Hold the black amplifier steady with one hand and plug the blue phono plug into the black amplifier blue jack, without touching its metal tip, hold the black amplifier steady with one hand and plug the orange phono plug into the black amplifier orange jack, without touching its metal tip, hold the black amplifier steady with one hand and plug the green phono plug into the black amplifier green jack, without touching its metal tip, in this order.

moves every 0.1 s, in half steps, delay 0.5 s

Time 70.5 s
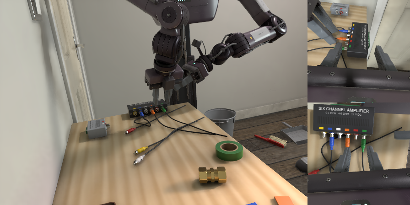C518 R501563443484590540592499539033e464457451 L514554463411540477475500597067e634519526

R481496516500466500500
R481494516500466500505
R483494515500464500500e508482500
R485496514500464500504
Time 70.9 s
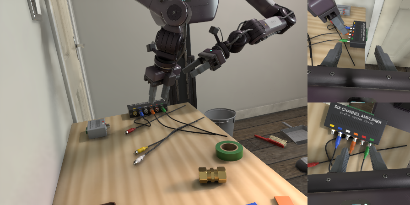C518 R498561445474591533578500563043e464454451 L529545467411540477475500597067e646512534

R487494512498466501500
R485494513500466500505
R485494513500464500500
R485496514500464500505
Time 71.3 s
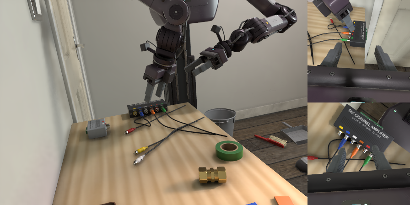C518 R494561447467591526561499579053e464451451 L530545467411540478476500597067e646511534

R485496514500466500500
R487494512500466500505
R487494514500464500500
R485496514500464500505e497486503
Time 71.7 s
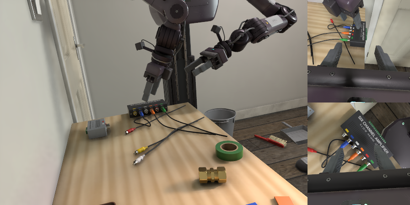C518 R491559450461591515534500594062e464448451 L530545467411540478476500597067e646511534

R485496514499466498500
R487494512500468500500
R494496508500480500500
hold
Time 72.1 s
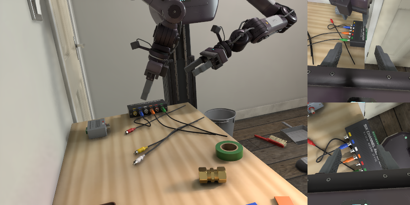C518 R487558452458591504507499600072e463446452 L530545467411540478476500597067e646511534

R501500502
hold
hold
hold
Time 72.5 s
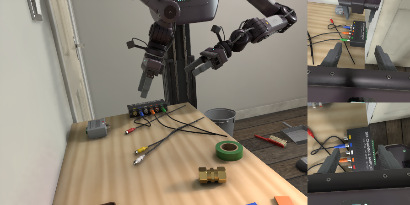C518 R485558455459591494483499599077e461443453 L530545467411540478476500597067e646511534

R499498504
R501496504
hold
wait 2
R499518504498500501500
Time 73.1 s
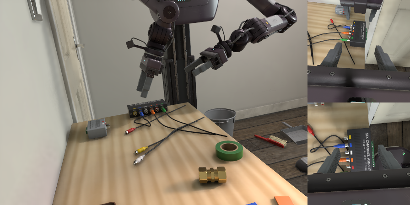C518 R484558455460591491478499598077e461443453 L530545467411540478476500597067e646511534

R501536504
R501540504499500502500
R501536502
R501532502
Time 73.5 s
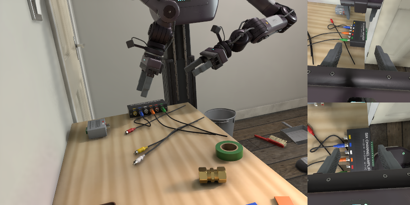C518 R484557456460591491478499598077e461443453 L530545467411540478476500597067e646511534

R499526502
R499514502
hold
hold
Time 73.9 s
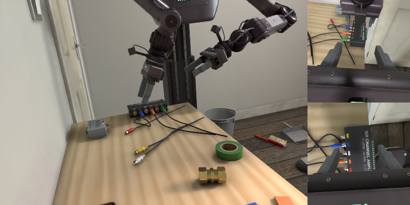C518 R484564456458590491478500598077e464448451 L530545467411540478476500597067e646511534

R501498502500500500460
R501498502500500500460
R501500502500500500460
hold
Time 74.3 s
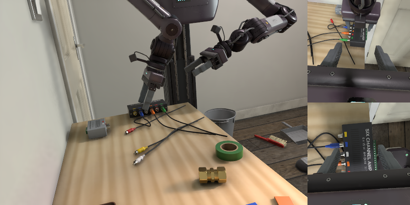C518 R484569456458590490478500598077e466452450 L530545467411540478476500597067e646511534

R499498502500500500460
R499498502500500500490
R501498502500500500490
R501498502500500500490
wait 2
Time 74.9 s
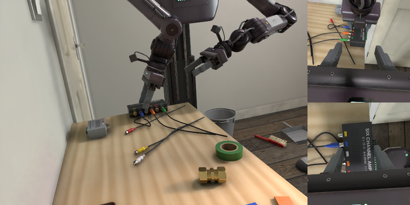C518 R485569456458590491478500598060e466452450 L530545467411540478476500597067e646511534

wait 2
R501476502e497480503
R501450502e492462508
R501428498e479448514
R499416490498498501500e472444520
R500426469498492501500e479448520
R502446446500484500500
